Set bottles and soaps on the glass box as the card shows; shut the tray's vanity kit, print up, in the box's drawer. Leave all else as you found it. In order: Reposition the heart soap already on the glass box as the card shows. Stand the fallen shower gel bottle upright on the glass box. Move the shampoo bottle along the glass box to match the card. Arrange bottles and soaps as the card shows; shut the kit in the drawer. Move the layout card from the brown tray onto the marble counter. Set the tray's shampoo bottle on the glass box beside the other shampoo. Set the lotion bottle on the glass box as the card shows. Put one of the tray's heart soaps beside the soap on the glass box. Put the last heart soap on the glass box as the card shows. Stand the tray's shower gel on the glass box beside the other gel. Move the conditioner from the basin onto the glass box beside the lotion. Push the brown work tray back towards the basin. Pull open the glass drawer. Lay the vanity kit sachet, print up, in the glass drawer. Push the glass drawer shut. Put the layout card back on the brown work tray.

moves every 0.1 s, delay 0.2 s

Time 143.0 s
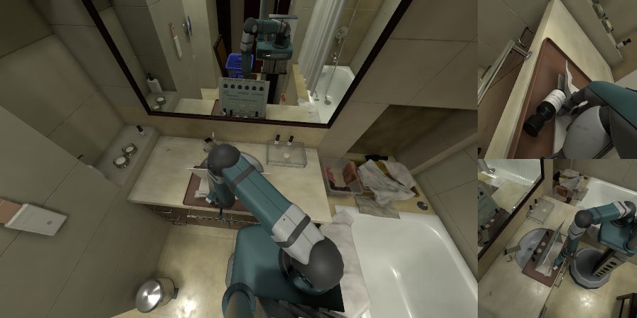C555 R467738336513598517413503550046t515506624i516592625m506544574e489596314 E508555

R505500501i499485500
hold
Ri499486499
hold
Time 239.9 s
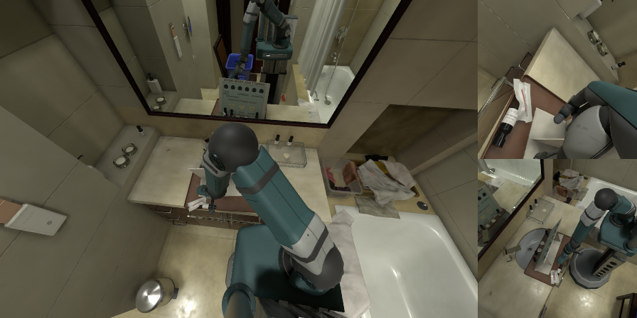C555 R462697329516598511412510546027t515518625i515577625m506543575e502555295 E508555

R520451507496521511500t501507499i501492499
R522454510496522512500t500500501i500501500
R523458513496522512500t500507499i500493499
R524463517497522512500t499498500i499503500m500500501
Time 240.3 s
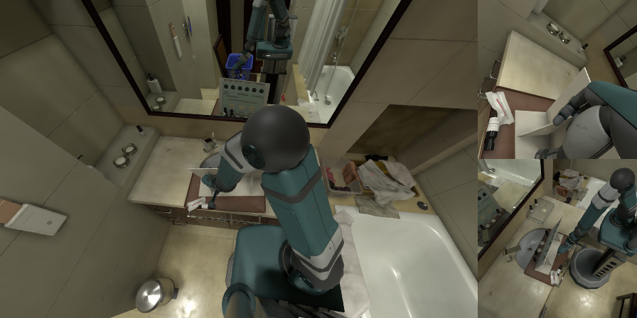C555 R469675331501600502429500571021t516521624i516571625m506543574e518541284 E508555

R524469521498522512500i500503501
R526476526498523513500i500504501
R526482530499522512500t500499500
R526490533501520511500
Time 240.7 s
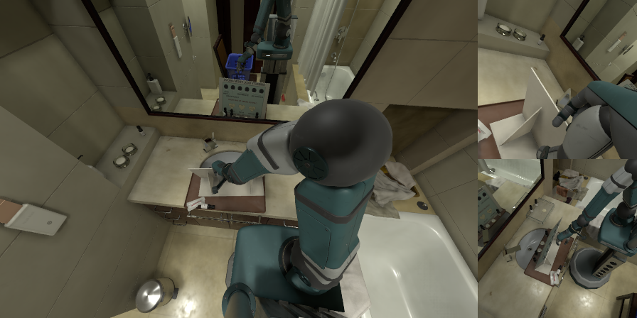C555 R479659339481598500461492592022t515521624i515573626m506543574e530535277 E508555

R524497533502517510500
R519502527502513507500
R513503519501508504500
R507501510501504502500
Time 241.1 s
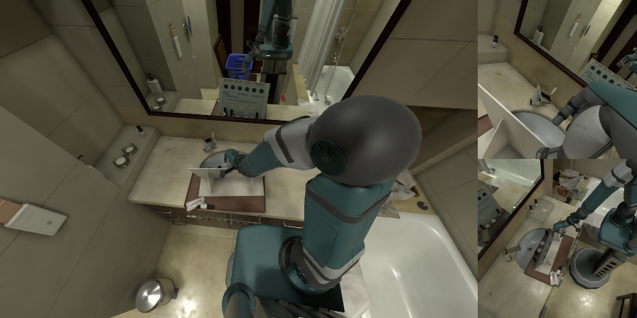C555 R488657352467594508487487598023t515520624i515573626m506543575e532536280 E508555

hold
hold
hold
hold
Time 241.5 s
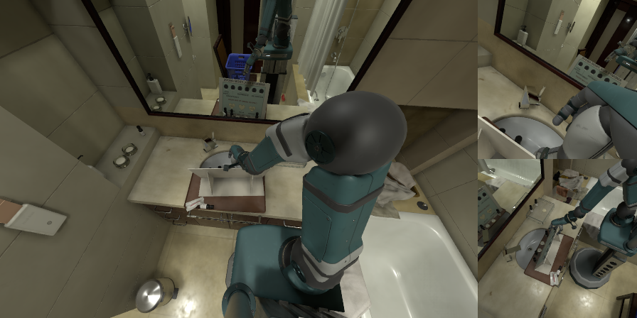C555 R489657355466593510491486599023t515520624i515573626m506543575e532536282 E508555

hold
hold
hold
hold
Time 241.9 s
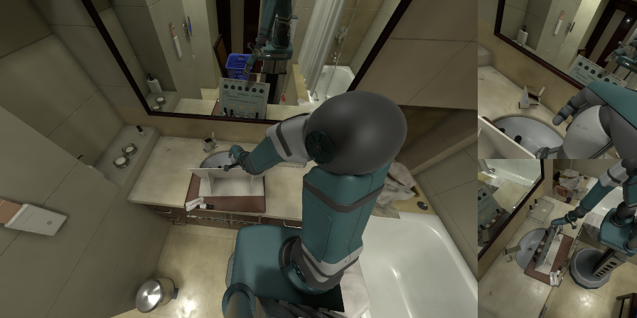C555 R489657355466594510491486599023t515520624i515573626m506543575e532536282 E508555

hold
hold
hold
hold
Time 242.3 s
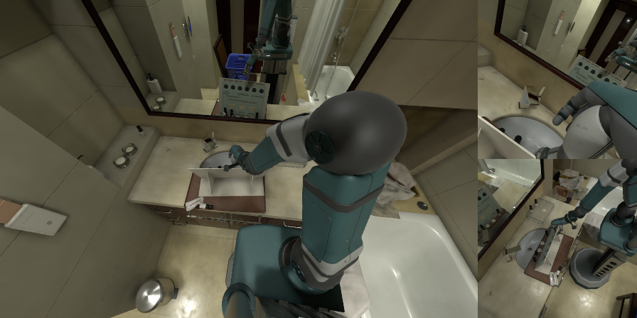C555 R489657355466594510491486599023t515520624i515573626m506543575e532536282 E508555

hold
R499507500500501502500
R498515500500503504500
R497522500499504505500
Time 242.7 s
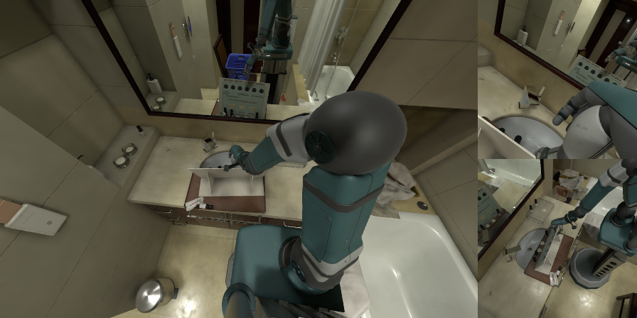C555 R489657355466593510491486599023t515520624i515573626m506543575e532537283 E508555

R497526501499504506500
R498525500500503505500
R499522500500502503500t500505500i500495500
R499519500500501502500
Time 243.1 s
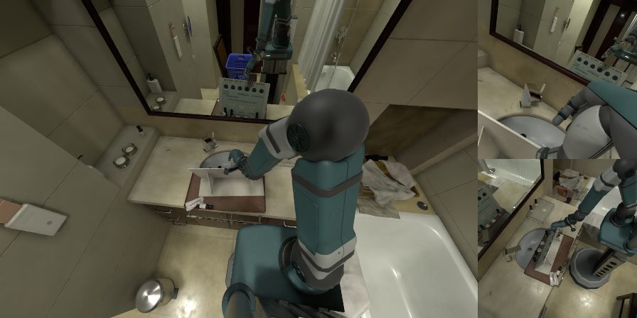C555 R488667355460591511497487599023t515520624i515573626m506543575e527543293 E508555

R500515500i500494500
R500509500t500504500i500494500
Rt500503500i500494500
Rt500503500i500494500
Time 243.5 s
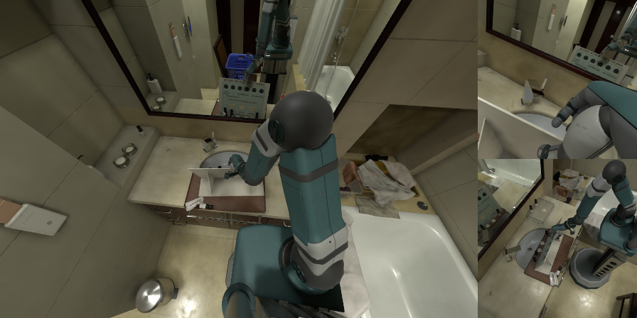C555 R487674355458590512499486599015t515525624i515568626m506543575e524547299 E508555

Rt500504500i500494500
Rt500504500i500494500
Rt500504500i501494500
Rt500504500i501494500
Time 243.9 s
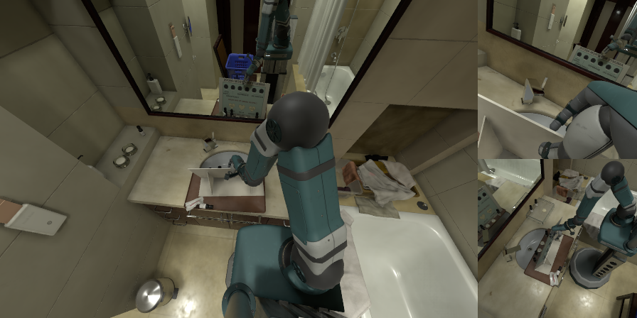C555 R487674355458590512499486599008t515529624i516561626m506543575e523547300 E508555

Rt500504500i501494500
Rt500504500i501494499
Rt500504500
Rt500504500i500498499
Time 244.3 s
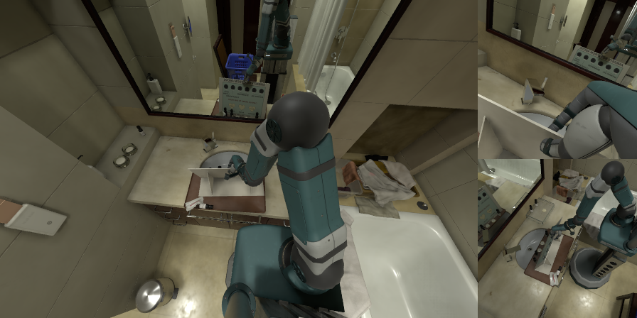C555 R487674355458590512499486599001t515534624i516555626m506543575e523547300 E508555

Rt500504500
Rt500501499i500498499
Rt500504499i501492498m500500498
Rt500507497i502488496m500500497
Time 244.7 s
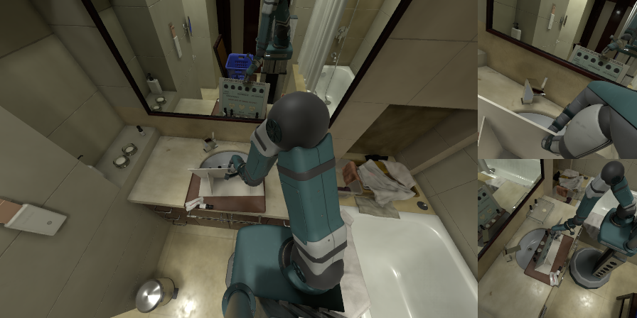C555 R487674355458590512499486599000t515537624i516554626m506543575e523547300 E508555

Rt500509497
Rt501510497i502489496m500500497
Rm500500497
R501499500m500500497
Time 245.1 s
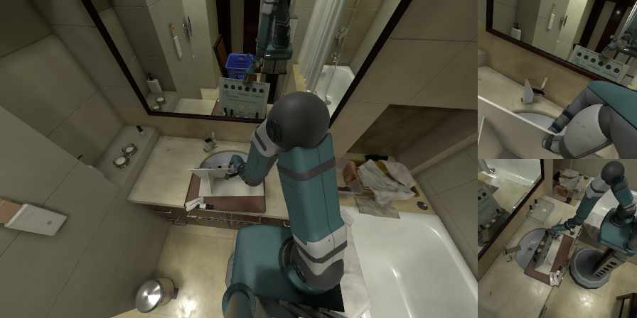C555 R487674355458590512499486599000t515537624i517551625m506543572e523547300 E508555

R501498502m500500497
R500496504
R500493505500501500500m500500497
R499489506
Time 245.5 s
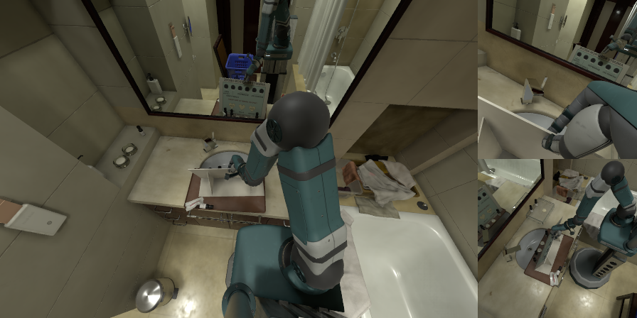C555 R488674356458590512499486599000t515537624i517551625m506544568e524547299 E508555

R499484506m500500497
R497479507
R495476508
R492472509500499500500m500501498
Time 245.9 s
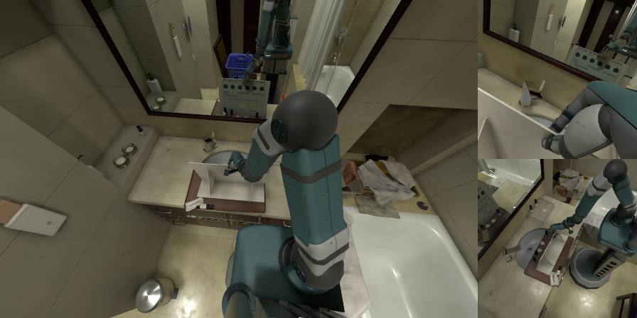C555 R487669358458590512500486599000t516537624i517551625m506544565e526544295 E508555

R490467510500498499500
R487463511499497498500
R484460512498496498500
R479459512498495497500
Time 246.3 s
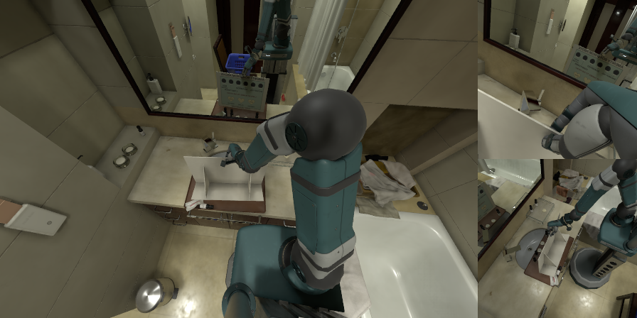C555 R483655363459591511497487599000t515537624i517551625m506545563e530538286 E508555

R475459511498493495500
R471461510499491494500
R467464510500489494500
R463468509500488493500
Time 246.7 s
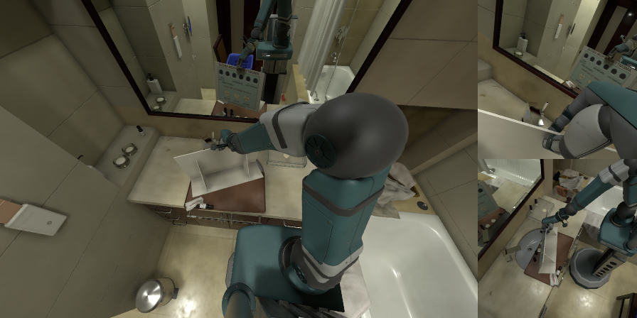C555 R475640367464593505489490599000t515537624i517550625m506545563e532535279 E508555

R461472508501487492500
R459477506502485492500
R456481504504484492500
R454486502505483493500
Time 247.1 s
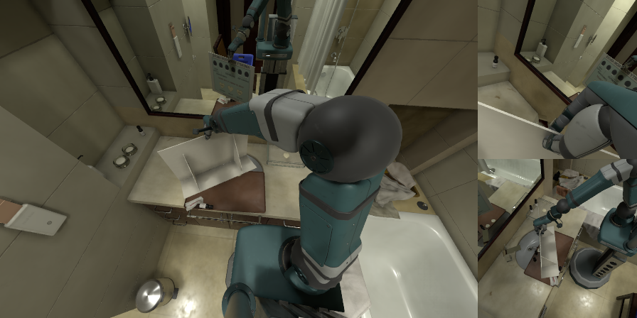C555 R457627371476597500467492594000t515537624i517550625m506545563e527537281 E508555

R453490501507483494500
R452494499508483495500
R451497498509483495500
R452500497509483495500
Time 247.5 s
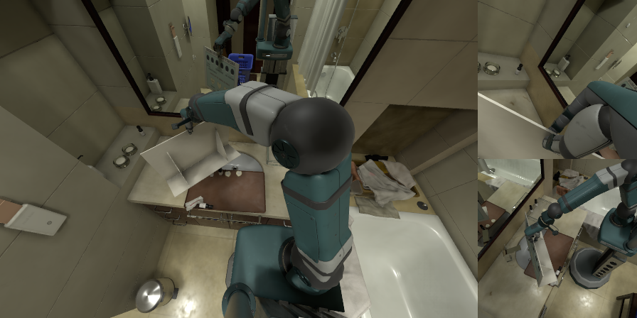C555 R441622372485599503447489584000t515537624i517550625m506545563e519542286 E508555

R452502498510483496500
R453505499511484496500
R455508499512484496500
R457512500512485496500
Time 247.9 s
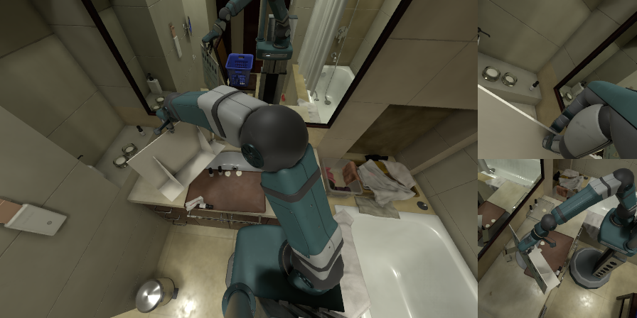C555 R421623372490599514427483566000t515537624i517550625m506545563e508549291 E508555

R460516502512485496500
R465522505512486496500
R469527508512487496500
R474530510512488496500t503510497
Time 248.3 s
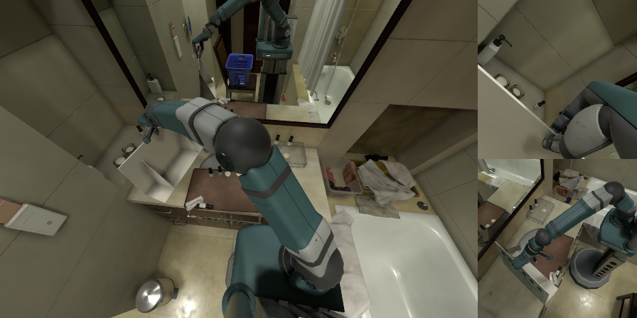C555 R403629374493595529413480544000t515537624i517550625m506545563e497559295 E508555

R478533511512489495500
R483535511511490495500
R487535512510492496500
R491534512509493497500
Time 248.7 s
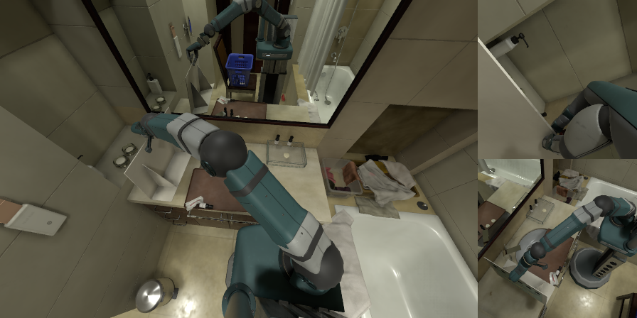C555 R392643379494590543405481525000t515537624i517550625m506545563e489573300 E508555

R494533511508494497500
R497531509507496497500
R499529508505497498500
R500524506504498498500
